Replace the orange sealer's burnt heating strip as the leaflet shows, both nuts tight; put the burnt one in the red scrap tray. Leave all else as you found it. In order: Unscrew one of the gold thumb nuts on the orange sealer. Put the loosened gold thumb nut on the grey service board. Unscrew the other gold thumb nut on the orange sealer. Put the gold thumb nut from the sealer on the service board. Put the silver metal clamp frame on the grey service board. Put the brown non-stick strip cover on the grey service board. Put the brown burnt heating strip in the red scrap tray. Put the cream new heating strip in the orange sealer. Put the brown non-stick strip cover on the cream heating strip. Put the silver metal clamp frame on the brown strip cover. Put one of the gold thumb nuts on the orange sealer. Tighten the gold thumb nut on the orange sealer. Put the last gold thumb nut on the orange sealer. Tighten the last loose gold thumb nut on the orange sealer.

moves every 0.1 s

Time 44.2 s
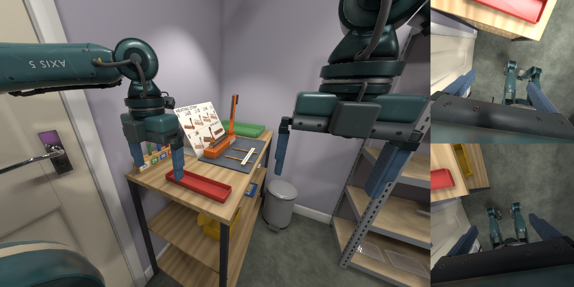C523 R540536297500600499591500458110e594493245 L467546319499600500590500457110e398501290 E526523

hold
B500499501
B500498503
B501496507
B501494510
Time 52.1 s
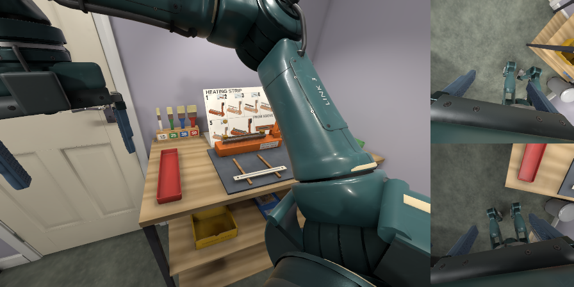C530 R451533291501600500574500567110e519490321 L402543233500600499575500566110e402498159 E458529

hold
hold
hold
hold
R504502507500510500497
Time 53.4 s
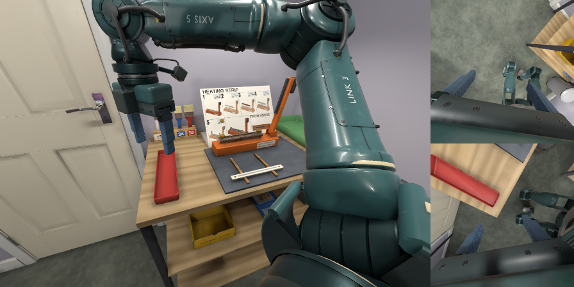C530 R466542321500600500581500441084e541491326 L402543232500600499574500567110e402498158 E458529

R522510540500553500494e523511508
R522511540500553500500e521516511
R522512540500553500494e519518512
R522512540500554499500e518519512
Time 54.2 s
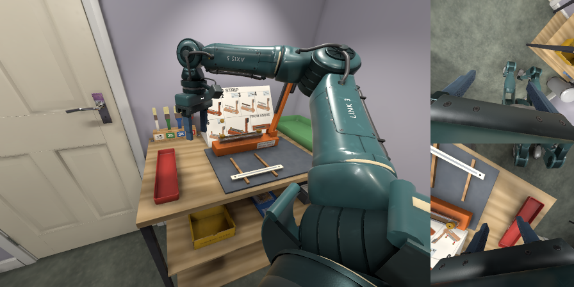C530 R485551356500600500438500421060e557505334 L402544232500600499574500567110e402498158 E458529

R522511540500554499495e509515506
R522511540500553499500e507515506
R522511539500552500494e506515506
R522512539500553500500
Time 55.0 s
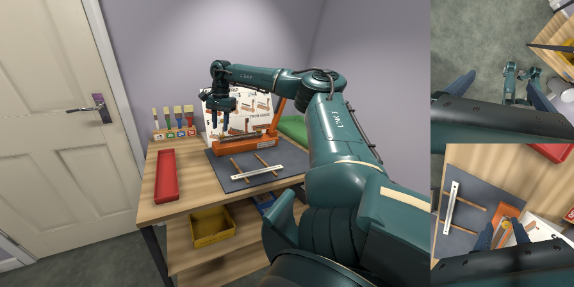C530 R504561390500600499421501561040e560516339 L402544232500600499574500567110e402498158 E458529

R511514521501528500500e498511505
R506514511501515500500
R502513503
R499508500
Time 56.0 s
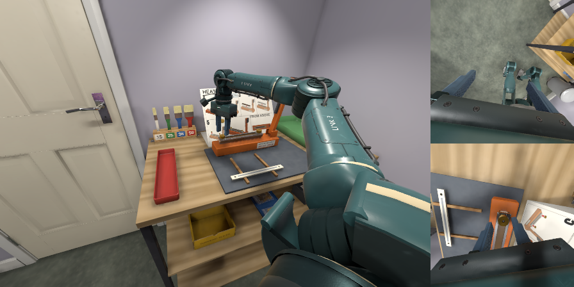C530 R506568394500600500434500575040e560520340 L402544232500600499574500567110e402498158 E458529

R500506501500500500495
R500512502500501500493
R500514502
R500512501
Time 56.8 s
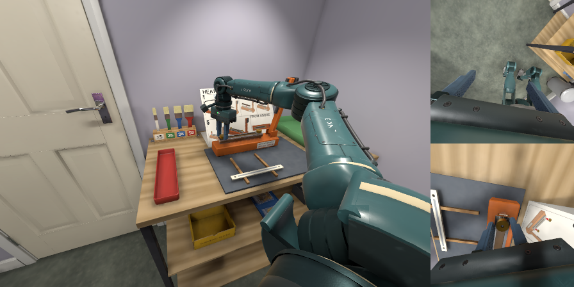C530 R506573394500600500435500576033e560522341 L402544232500600499574500567110e402498158 E458529

hold
hold
hold
hold
hold
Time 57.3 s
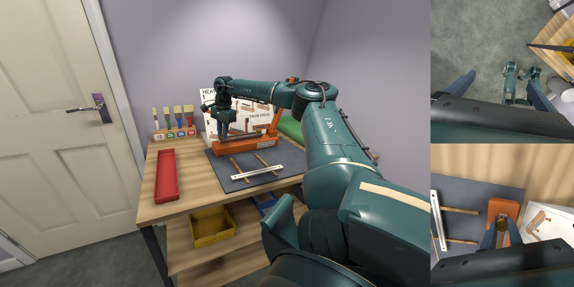C530 R506573394500600500435500576023e560522341 L402544232500600499574500567110e402498158 E458529

R500500500500476500500
R500500500500451500500
R500500500500442500500
R500500500500443500500
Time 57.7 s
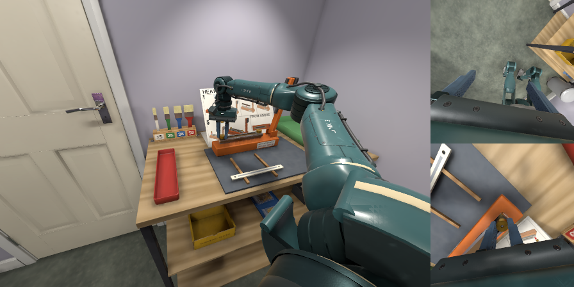C530 R506573394500600500402500518023e560523341 L402544232500600499574500567110e402498158 E458529

R500500500500442500500e500500500
R500500500500442500500
R500500500500443500500
R500499500500442500500
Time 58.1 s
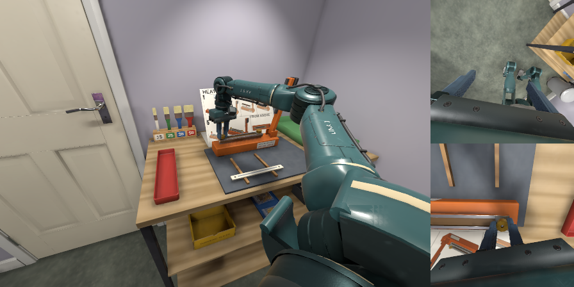C530 R506574394500600500422500437023e560524342 L402544232500600499574500567110e402498158 E458529

R500499500500441500500
R500499500500441500500
R500499500500441501500e501499499
R500499500500442501500
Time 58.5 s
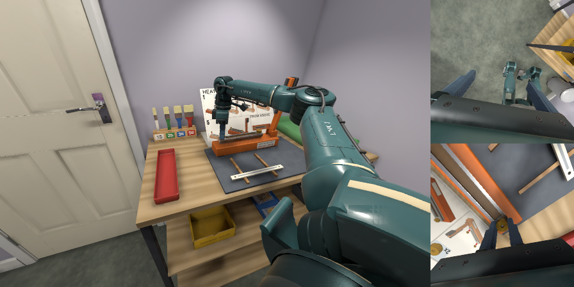C530 R506573394500600500499500400023e560525342 L402544232500600499574500567110e402498158 E458529

R500499500500442500500
R500499500500442500500
R500499500500442500500
R500499500500442500500
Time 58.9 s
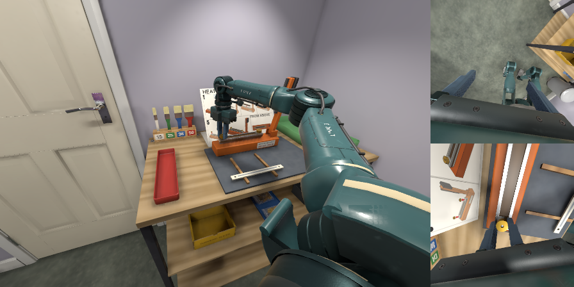C530 R506573394500600500576500435023e560526342 L402543232500600499574500567110e403498158 E458529

R500499500500442500500e501500499
R500499500500442500500
R500499500500441500500
R500499500500445500500
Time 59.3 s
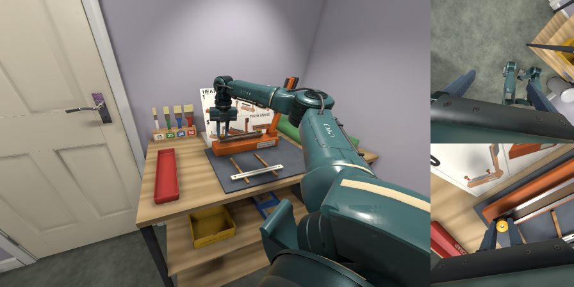C530 R506573394500600500599500515023e560527342 L402543232500600499574500567110e403498158 E458529

R500499500500460500500
R500499500500476500510
R500499500500489500508
hold
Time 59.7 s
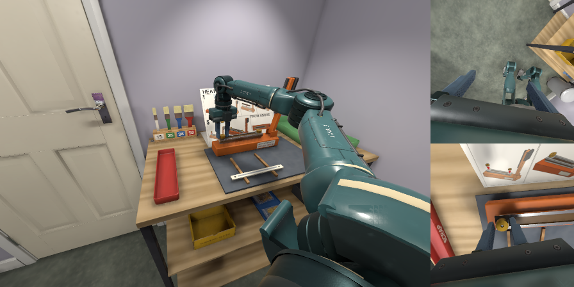C530 R506573395500600500589500546033e560528342 L402543232500600499574500567110e402498158 E458529

hold
hold
hold
hold
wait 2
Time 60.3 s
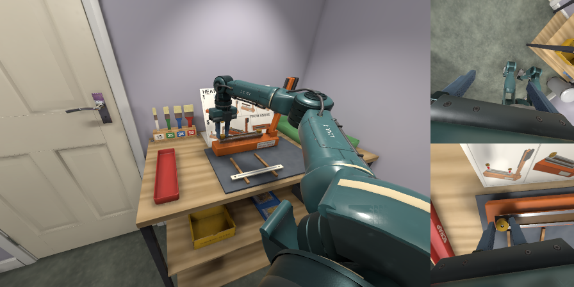C530 R506573394500600500589500545031e560528342 L402543232500600499574500567110e403498158 E458529

R500500499500524500500e500495499
R500500499500548500500
R500500500500556501500
R500501501500557501500
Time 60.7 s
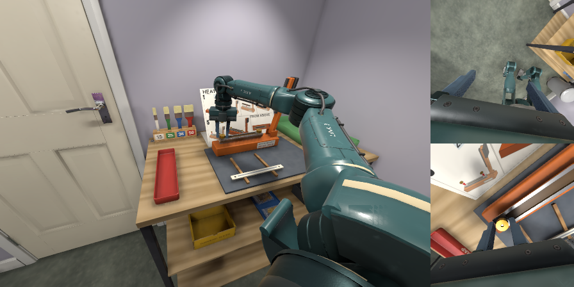C530 R506573394500600500598500481031e561527342 L402543232500600499574500567110e403498158 E458529

R500500501500558500500
R500499500500557500500e500496499
R500500499500557500500
R500500500500558500500
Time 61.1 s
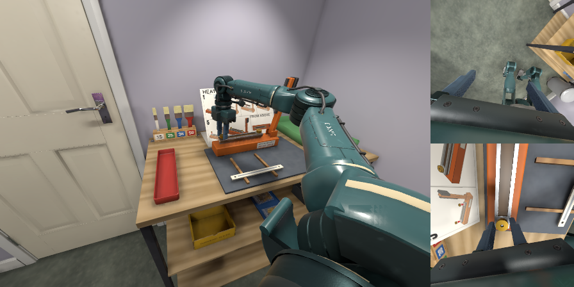C530 R506573394500600500550500413031e561526342 L402543232500600499574500567110e402498158 E458529

R500500500500557500500
R500500500500557500500e500496499
R500500500500556500500
R500500500500557500500
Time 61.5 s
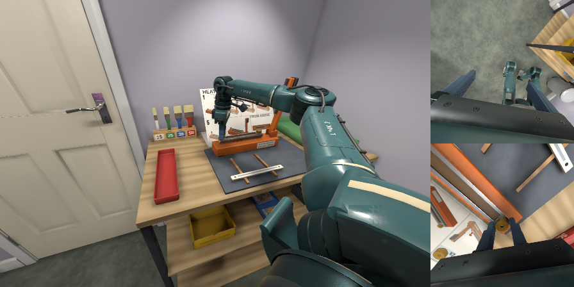C530 R506573394500600500467500406031e560525342 L402544232500600499574500567110e402498158 E458529

R500500500500557500500
R500500500500557500500e499496499
R500500500500558500500
R500500500500557500500
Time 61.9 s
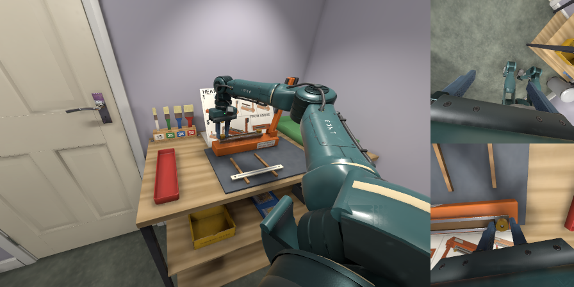C530 R506573394500600500407500463031e560524342 L402544232500600499574500567110e403498158 E458529

R500500500500556500500
R500500500500557500500e499495499
R500500500500558500500
R500500500500558500500
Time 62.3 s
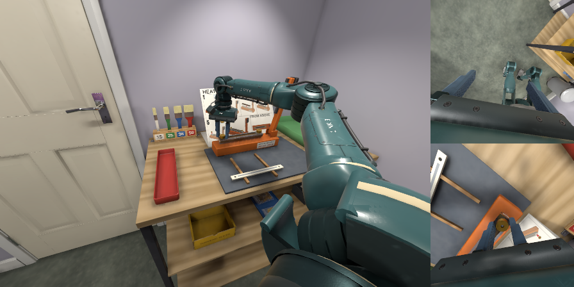C530 R506573394500600500411500546031e560522341 L402543232500600499574500567110e403498158 E458529

R500500500500557500500
R500500500500554500487
R500500500500534500500
R500500500
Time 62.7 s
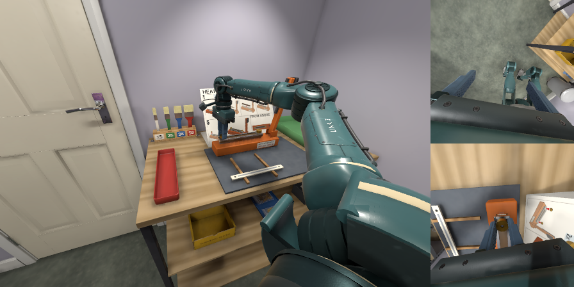C530 R506573394500600500454500589024e560522341 L402543232500600499574500567110e402498158 E458529

hold
R500500500500496500500
R500500500500476500493
R500500500500455500504
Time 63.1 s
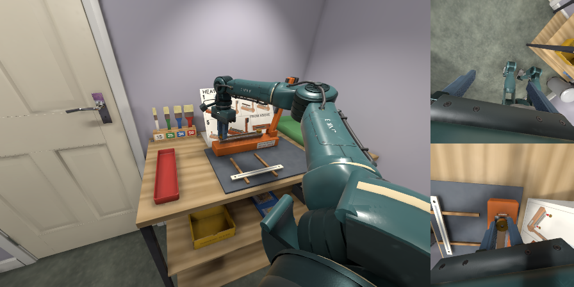C530 R506573394500600500435500576023e560523341 L402543232500600499574500567110e402498158 E458529

R500500500500445500500
R500500500500443500500
R500500500500442500500
R500500500500442500500
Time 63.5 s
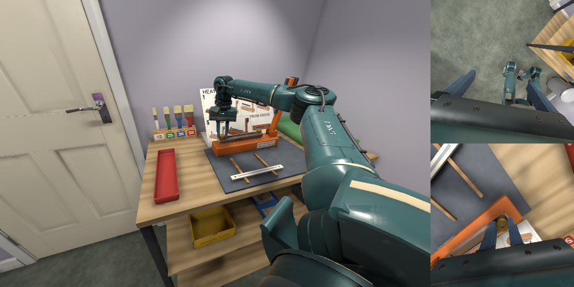C530 R506573394500600500400500501023e560525342 L402543232500600499574500567110e402498158 E458529

R500500500500442500500
R500499500500442500500
R500499500500443500500
R500500500500443500500e501500499
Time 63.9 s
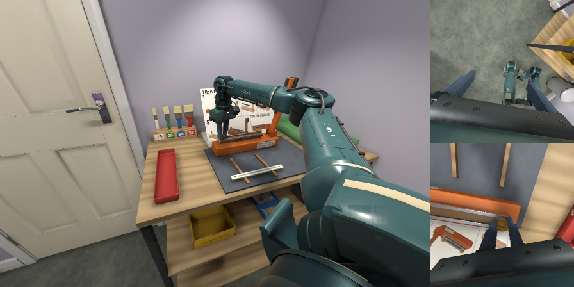C530 R506573394500600500434500425023e560526342 L402543232500600499574500567110e402498158 E458529

R500499500500442500500
R500499500500443500500
R500499500500443500500
R500499500500442500500
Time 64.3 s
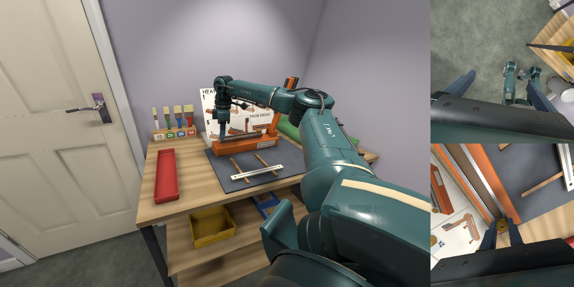C530 R506573394500600500514500401023e560527342 L402543232500600499574500567110e402498158 E458529

R500499500500443500500e501500499
R500499500500443501500
R500499500500443501500
R500499500500443500500
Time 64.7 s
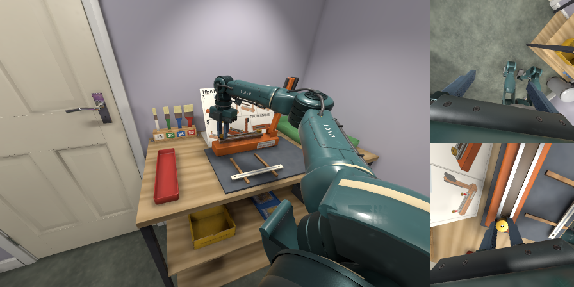C530 R506573394500600500584500446023e561528342 L402543232500600499574500567110e403498158 E458529

R500499500500443500500e501500499
R500499500500443500500
R500499500500443500500
R500499500500447500500
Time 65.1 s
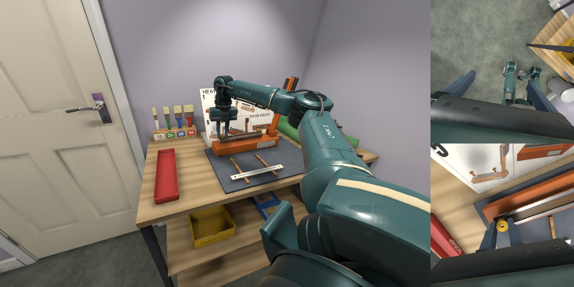C530 R506573394500600500596500527023e560528343 L402543232500600499574501567110e403498158 E458529

R500499500500467500500
R500499500500487500500
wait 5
R500498500
hold
hold
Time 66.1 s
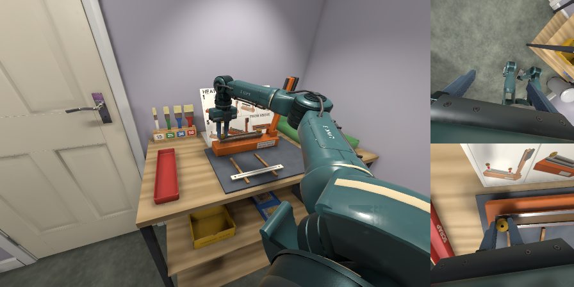C530 R506573394500600500589500546023e560529343 L402543232500600499574500567110e403498158 E458529

R500498500500500500510
R500498500500500500508
hold
hold
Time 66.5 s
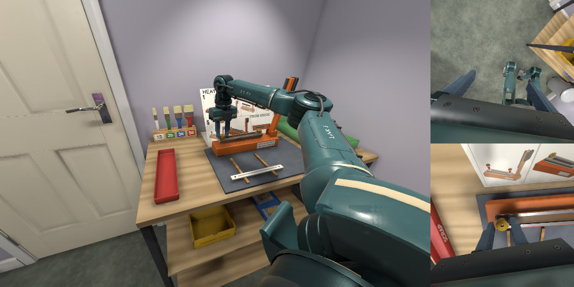C530 R506572394500600500589500546033e560529343 L402543232500600499574500567110e403498158 E458529

R501501500500513500500
R501501499500536500500e501496499
R500501499500552500500
R499500500500557500500
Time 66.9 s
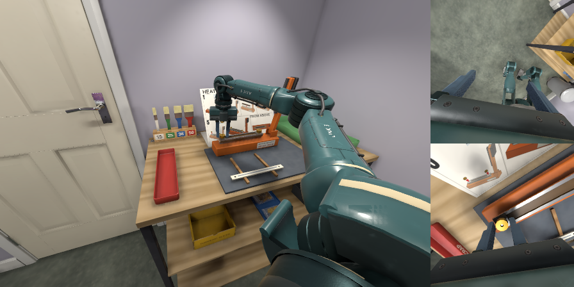C530 R506573394500600500600500491031e561528342 L402543232500600499574500567110e403498158 E458529

R500500500500557500500
R501500500500557500500
R500500500500557500500e500496499
R500500500500558500500
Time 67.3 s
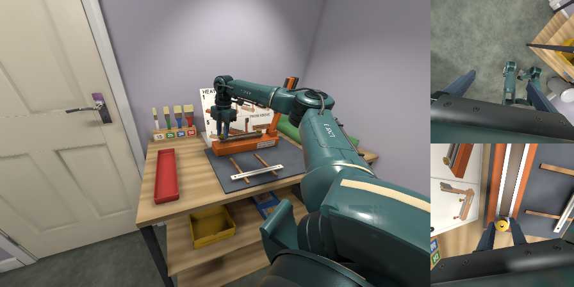C530 R506573394500600500558500419031e560527342 L402543232500600499574501567110e402498158 E458529

R500499500500558500500
R500500500500557500500
R500501500500557500500
R500500500500557500500e501496498
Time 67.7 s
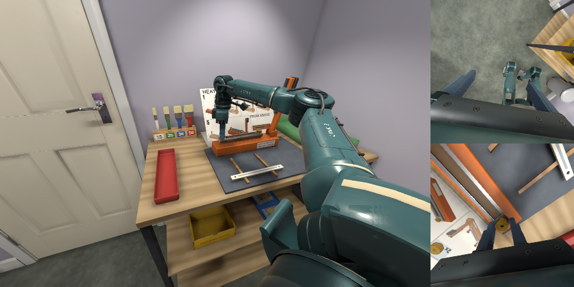C530 R506573394500600500477500403031e560527342 L402544232500600499574500567110e402498158 E458529

R500500500500557500500
R500499500500556500500
R500500500500558500500
R500501500500558500500
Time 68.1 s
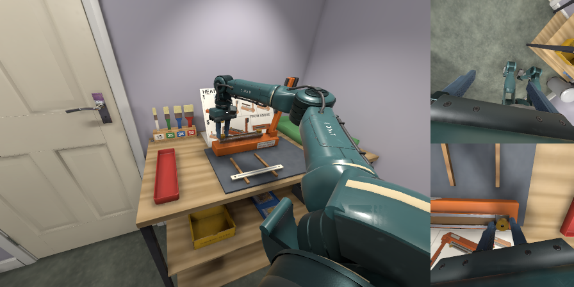C530 R506573394500600500411500454031e560526342 L402543232500600499574500567110e402498158 E458529

R500500500500556500500e499494499
R500500500500557500500
R499499500500557500500
R500501500500556500500
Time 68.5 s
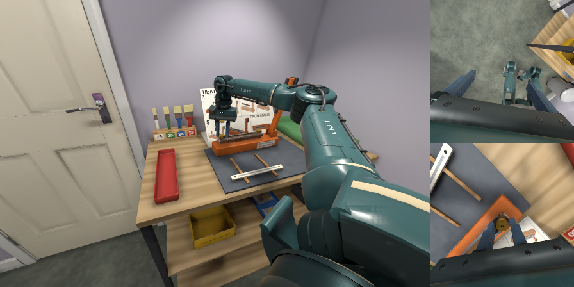C530 R506573394500600500407500536031e560524342 L402543232500600499574500567110e403498158 E458529

R500500500500557500500
R500500500500557500500
R500500500500545500487
R500500500500521500500
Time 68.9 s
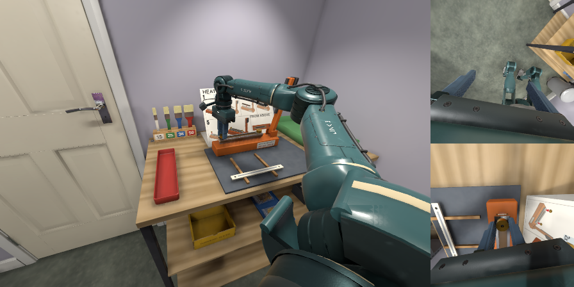C530 R506573394500600500453500588024e560524341 L402543232500600499574500567110e403498158 E458529

hold
hold
R500500500500487500500e500497499
R500499500500465500493
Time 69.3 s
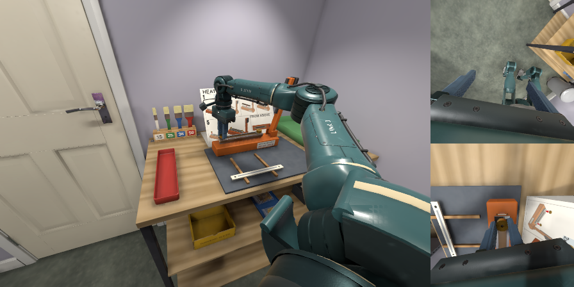C530 R506573394500600500442500582023e560524341 L402543232500600499574500567110e403498158 E458529

R500499500500449500504
R500499500500443500500
R500499500500443500500
R500499500500443500500e499500500
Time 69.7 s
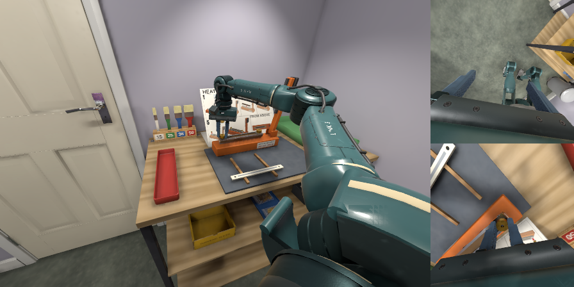C530 R506573394500600500401500511023e560525342 L402543232500600499574500567110e402498158 E458529

R500499500500443500500
R500499500500443500500
R500499500501442500500
R500499500501442500500
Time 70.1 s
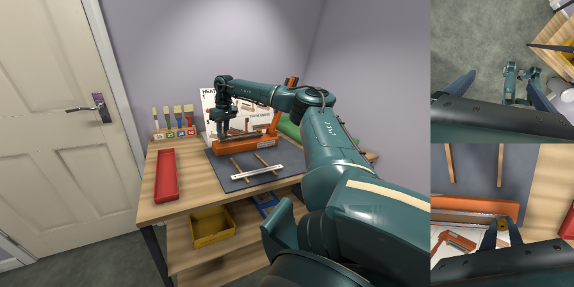C530 R506572394500600500427500432023e560526342 L402543232500600499574500567110e403498158 E458529

R500499500500443500500e500499500
R500499500500444500500
R500499500500443500500
R500499500500442500500
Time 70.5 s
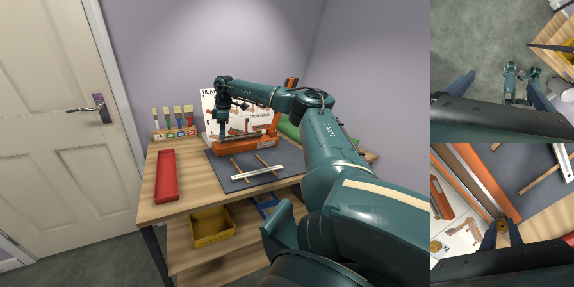C530 R506573394500600500502500400023e560527342 L402544232500600499574501567110e402498158 E458529

R500499500501442500500
R500499500501442500500
R500499500500443500500e500499499
R500499500500443500500
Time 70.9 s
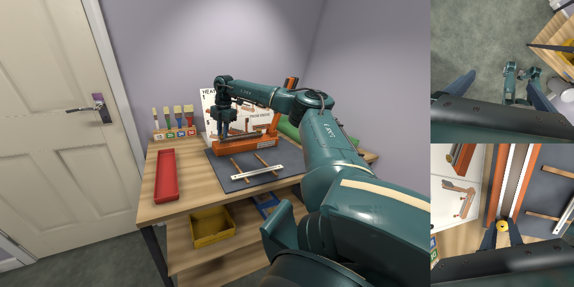C530 R506573394500600500577500437023e560527342 L402543232500600499574500567110e402498158 E458529

R500499500500443500500
R500499499500443500500
R500499499500443500500
R500499499500442500500e500499500
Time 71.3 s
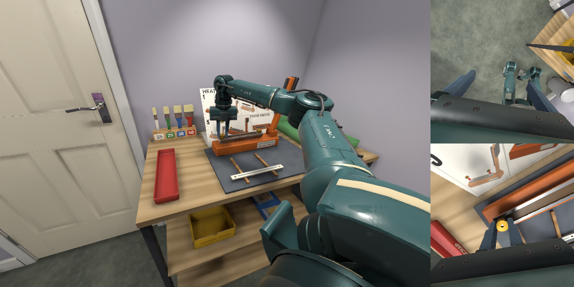C530 R506572394500600500599500517023e561528342 L402543232500600499574501567110e403498158 E458529

R500499499500455500500
R500499500500479500500
R500499500500494500500
hold
